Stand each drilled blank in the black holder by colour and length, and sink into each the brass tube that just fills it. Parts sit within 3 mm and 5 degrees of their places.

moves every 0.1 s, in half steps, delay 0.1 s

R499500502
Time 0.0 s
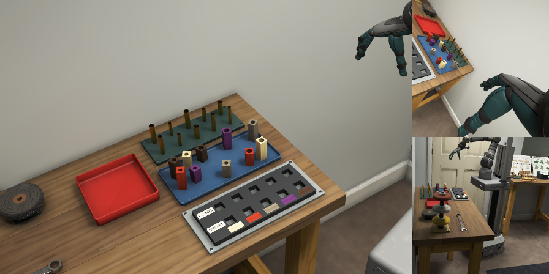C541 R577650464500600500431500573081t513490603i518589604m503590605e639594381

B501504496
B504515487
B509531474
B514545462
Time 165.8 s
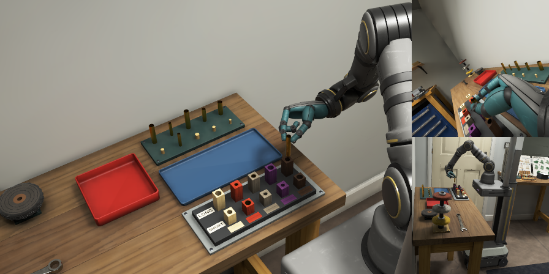C541 R529681447459521411409502542001t513529604i513548606m506537557e567612431

hold
hold
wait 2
R500502500
R498504499
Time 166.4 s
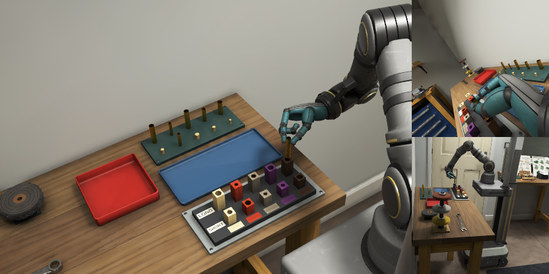C541 R529682447459521411409502542001t513529604i513548606m506537557e567613431

hold
R497504501
hold
hold
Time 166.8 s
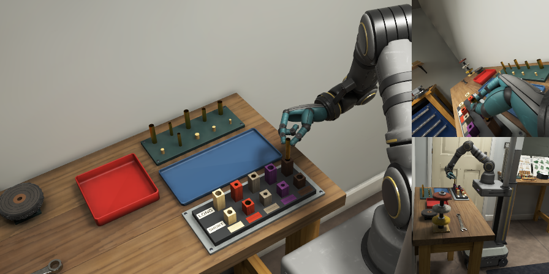C541 R529683447459521411409502542001t513529604i513548606m506537557e567613432

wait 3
R502500501
R503502499
hold
R500504500
R500506500
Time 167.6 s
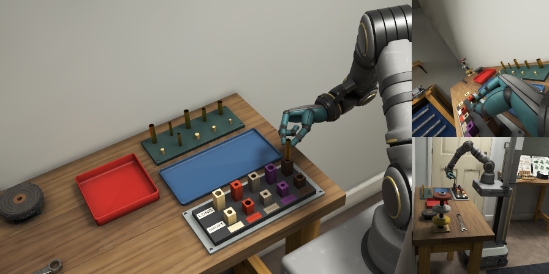C541 R529684447459521411409502542001t513529604i513548606m506537557e567613432

R500508500
R500508500
R500508500
R499506502
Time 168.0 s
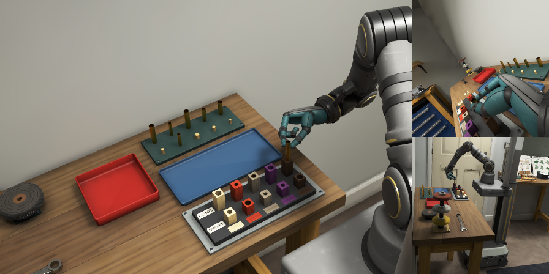C541 R529685447459521411409502542001t513529604i513548606m506537557e567614432

hold
hold
hold
R500504500
R500510500
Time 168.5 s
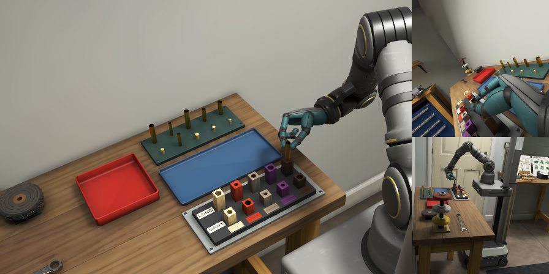C541 R529686447459521411409502542001t513529604i513548606m506537557e567615433

R500520500
R500528500
R500530500
R500528500
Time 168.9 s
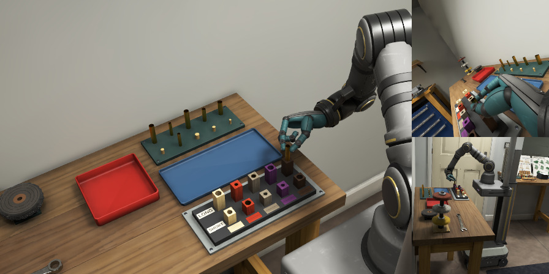C541 R529689447459521411409502542001t513529604i513548606m506537557e567617434

R500522500
R500516500
hold
hold
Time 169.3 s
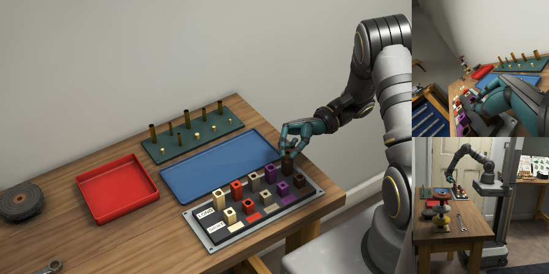C541 R529693447459521411409502542001t513529604i513548606m506537557e567620436

hold
Rt501504499i501495498m500500499
Rt500501500i500498500
Rt500499500i500501500m500500501
Rt500499500i500501500m500500501
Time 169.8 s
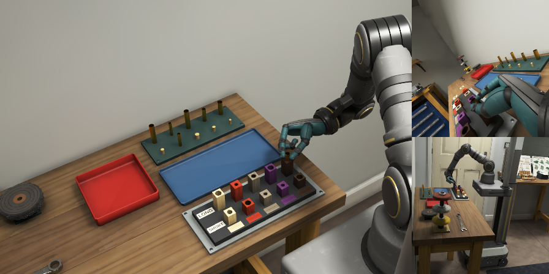C541 R529693447459521411409502542002t513528605i513548606m506537556e567620436

Rt500498500i500502500
Rt500498500i500503500
Rt500495500i499507500
Rt500493500i499509499m500500502
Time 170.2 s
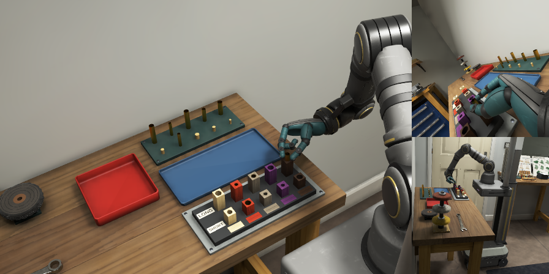C541 R529693447459521411409502542004t513526605i513550606m506537557e567620436

Rt500496500i499507499
hold
Ri500501500m500500502
hold
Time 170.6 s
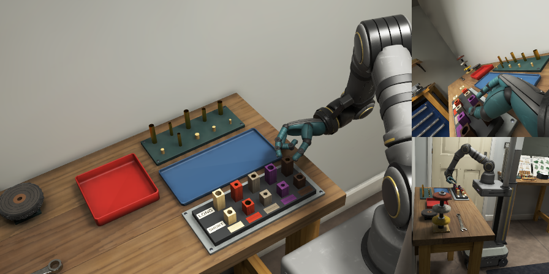C541 R529693447459521411409502542014t512521605i512558605m506537560e567620436

Rm500500502
R502498501m500500502
R502496501
R502494501
R500492500
R500486500
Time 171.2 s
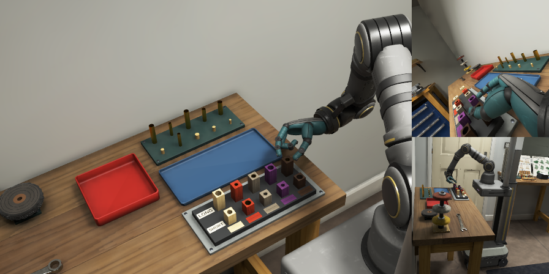C541 R529693447459521411409502542014t512521605i513558605m506536562e567620436

R500478500
R500472500
R500468500
R500474500
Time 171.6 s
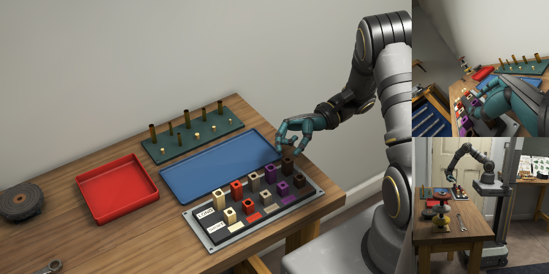C541 R529689447459521411409502542014t512521605i513558605m506536562e567618434

R500480500
hold
hold
hold
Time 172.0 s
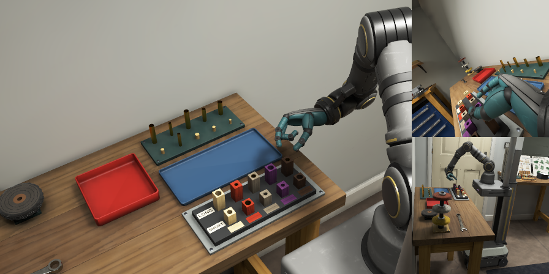C541 R529686447459521411409502542014t512521605i513558605m506536562e567615433

hold
Rt500496500i500504501m499500504
Rt500487501i501514501m499503518
Rt500476500i504523500m498520536
Rt500473498i507526498m499546538
Rt500479498i505518498m500546526
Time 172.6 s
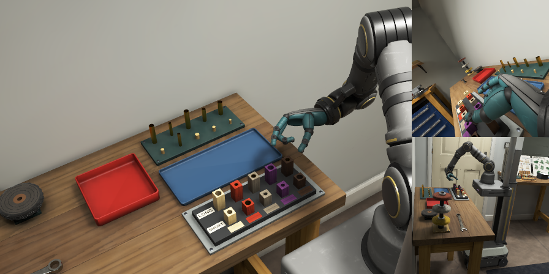C541 R529686447459521411409502542041t512506606i514575607m504544588e567615433

Ri504510498m502536509
Rm502518501
hold
hold
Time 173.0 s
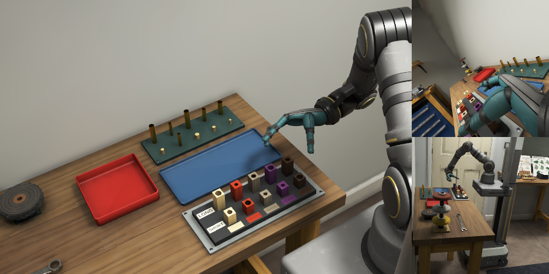C541 R529686447459521411409502542081t512490603i519589604m505588606e567615433

R490492509507498499500t500509501i500495501m500494499
R477486521515496495500t500515501i500490501m500488499
R451480541530494489500t500515501i500488501m500489500
R427480557544490481500t500512500i500488500m500488500
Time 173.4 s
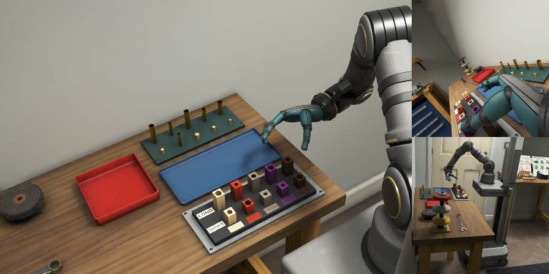C541 R527685449461527412409501541069t512500605i520582606m505581605e567614432

R403482575559488476500t500512500i500489500m500488500
R388486584569486474500t500513500i500489500m500488500e439486475
R382490590575486474500t500507500i501489500m500488500
R379494591579486476500t500504500i500490500m500495500
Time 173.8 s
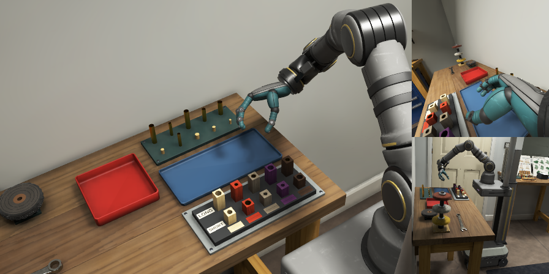C541 R511683463474561425406501534041t512514605i520568606m505568605e559611428

R379498591580486478500t500503500i500495500m500495500
R382502590580486478500i500497500m500497500
R386508585577486481500t500503499i500498499
R390514581573486484500t500501500i500499500
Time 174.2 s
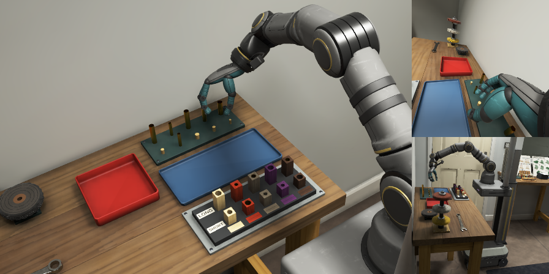C541 R490684480490591460403501525031t512517605i520561606m505561605e548613426

R408520568564488487500t500503500i500498500m500499500
R426524554553492491500t501504500i500497500m500498500
R456528534535496495500t501500500i501500500m500499500
R480528518t500499500i500501500
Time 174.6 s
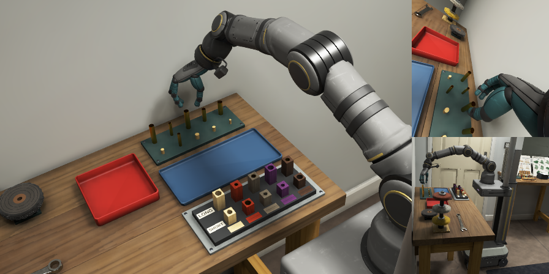C541 R474687492499600495402500518026t513521604i520558605m505560605e538621426

R497520507m500501500
hold
R502504501
hold
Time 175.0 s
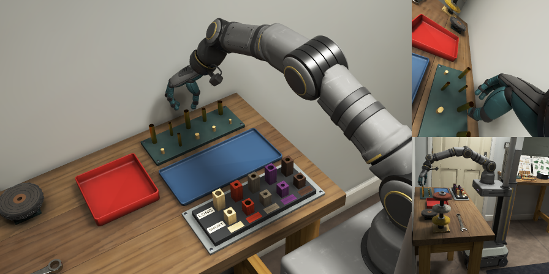C541 R472691494500600500402500518028t513519604i520560605m505560605e536623426

hold
hold
R502508501t500503500i500497500m500497500
R504518501t500505500i500495500m500495500
R504524501i500495500m500495500
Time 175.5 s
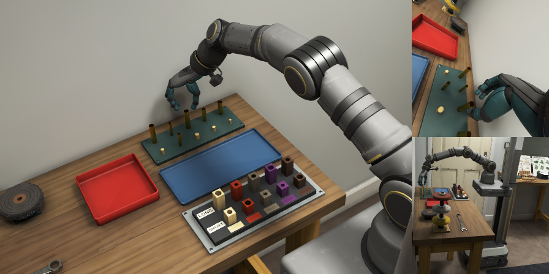C541 R472691494500600500402500518028t513519604i520559605m505560605e536624426

R502520501t500505500i500495500m500495500
R500514500t500504500i500495500m500495500
Rt500504500i500495500m500495500
Rt500504500i500494500m500495500
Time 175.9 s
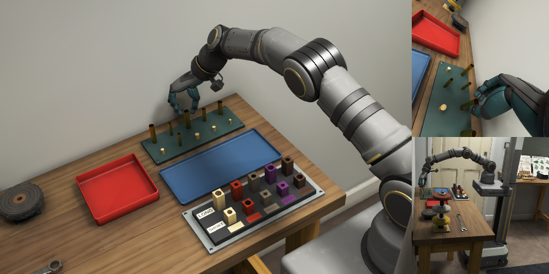C541 R473695494500600500402500518014t513526604i520552606m505553605e536625427

Rt500504500i500494500m500495500
Rt500504500i500494500m500495500
Rt500499500i500499500m500495500
Rt500504499i499497499m500499499
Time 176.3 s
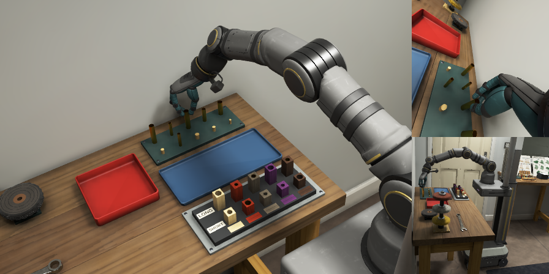C541 R473695494500600500402500518007t513528605i520547606m505548606e536625427

Rt500506498
Rt500508498i499496499m500499499
R503496499
R503482499t501506499m500497499
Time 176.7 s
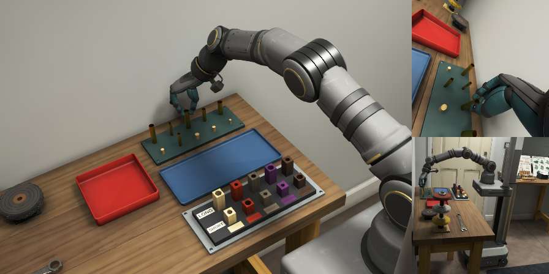C541 R473695494500600500402500518007t512528605i520547606m505548605e536625427

R504464495500498500500
R508444475500488500500
R515432446500478500500e512434464
R526438403500462500500
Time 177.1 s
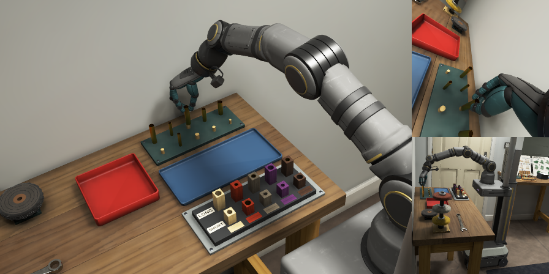C541 R473690493500600500401500516007t512528605i520547606m506548606e537622426

R535450372500450500500
R539464350500442500500
R541472346500440500500
R541476344500440500500
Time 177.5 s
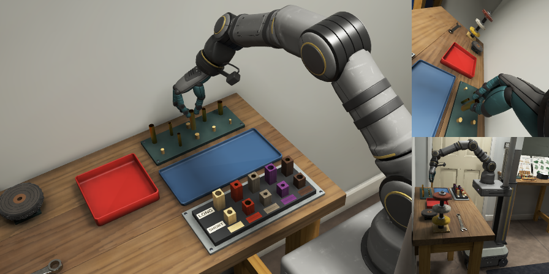C541 R478681473500600501401500489007t512528605i520547606m506548606e542606416

R541480344500438500500
R540484348498440499500
R538490353498442499500
R534500373498450499500
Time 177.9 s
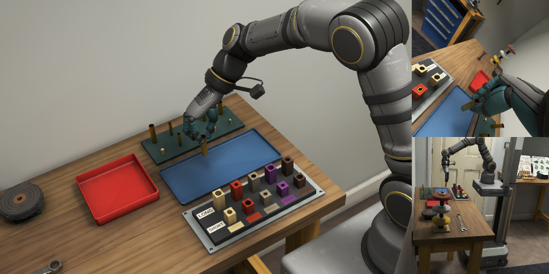C541 R485677445499600502411499455007t512528605i520547606m506548606e551595404

R529506397498458499500
R518514434498472499500
R510518465
R504516489
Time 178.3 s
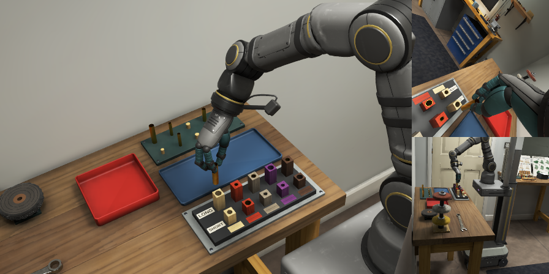C541 R490678426498600501426500433007t512528605i520547606m506548606e555591397

hold
R502504501
hold
hold
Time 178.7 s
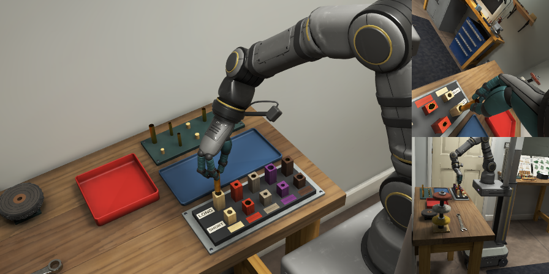C541 R491680424498600501427499431007t512528605i520547606m506548606e554591397

R499500502500498500500
hold
hold
hold
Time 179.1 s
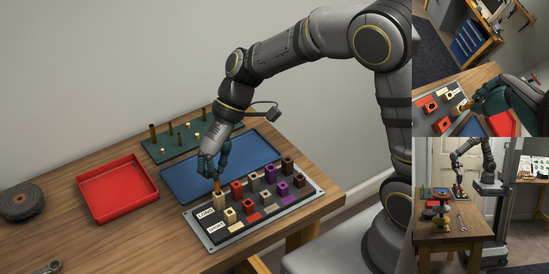C541 R491680424499600501428499431007t512528605i520547606m506548606e554591398

R502500501496500499500
R501504503493500495500t502506499
R501504503493500495500
hold
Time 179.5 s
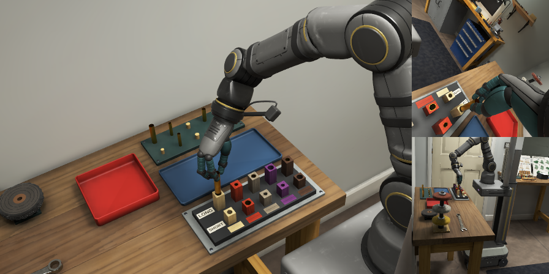C541 R491681424500600498428499431007t513528605i520547606m506548606e554591398

R500502500
hold
hold
hold
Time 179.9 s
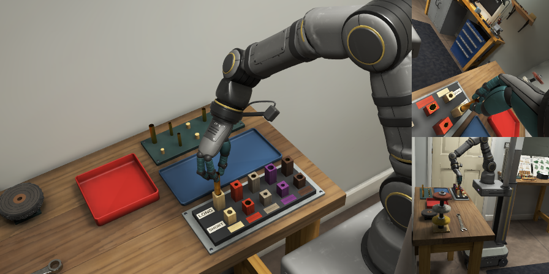C541 R491681424501600497428499431006t514528605i520547606m506548605e553592399

hold
R501498503
R503498503
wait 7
R502502501t500506498
R502504501
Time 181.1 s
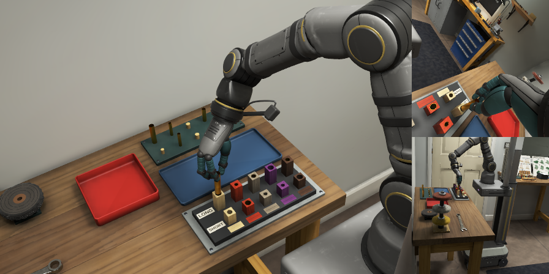C541 R491681424501600497428499431006t514528605i520547606m506548605e553592399

R502506501
R502508501
R502510501
R501510503
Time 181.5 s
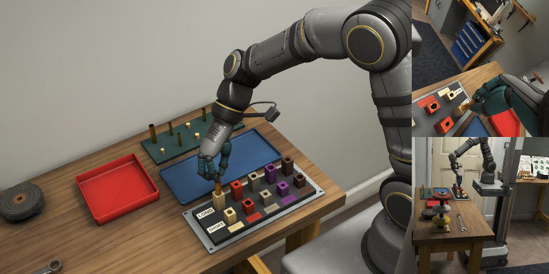C541 R491682424501600497428499431006t513528605i520547606m506548605e553592400

R499506502
hold
hold
R502500501
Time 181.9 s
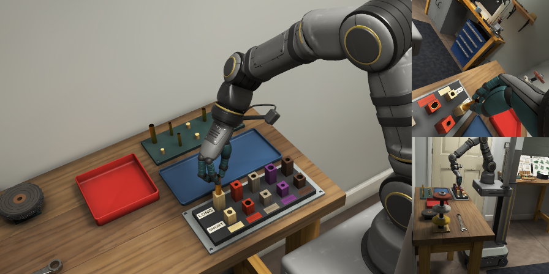C541 R491683425501600497428499431006t513528605i520547606m506548605e552592400

hold
hold
R502504501
R502512501
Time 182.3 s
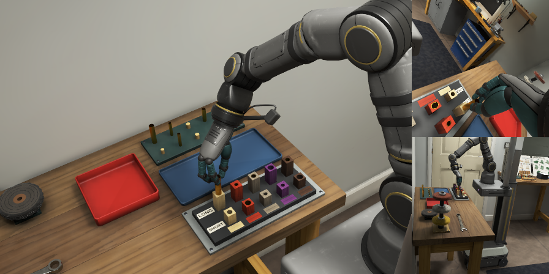C541 R491683424501600497428499431006t513528605i520547606m506548605e552592400

R502524501
R499532502
R499534502
R499534502e484510508
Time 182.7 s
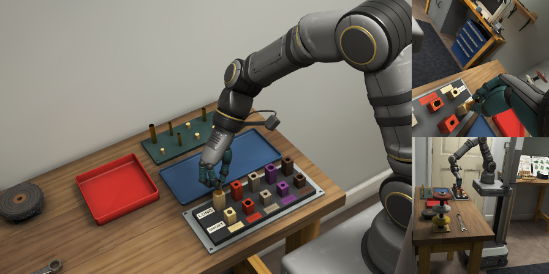C541 R491689425501600497428499431006t513528605i520547606m506548605e550594403

R502526501
R502518501
R502508501
hold
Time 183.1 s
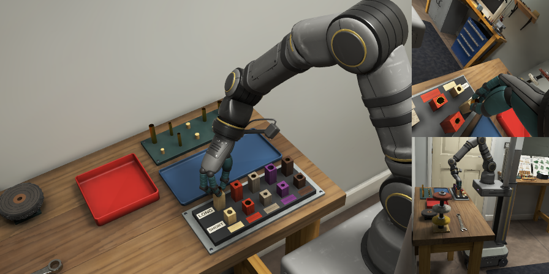C541 R491692424501600497428499431006t513528605i520547606m506548605e549595403

hold
Rt500505499i500498499m500498500
R501496503t500502500i500499500m500499500
Rt500499500i500501500m500501500
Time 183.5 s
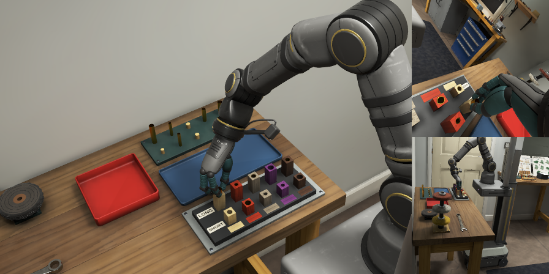C541 R491692424501600497428499431007t513528605i520547606m506548606e549595403

R501492503t500499500i499501500m500502500
R499482504500502500500t500498500i499502500m500502500
R496470511500504500500t500498500i500503500m500503500
R484464541500512500500t500495499i500507499m500505499
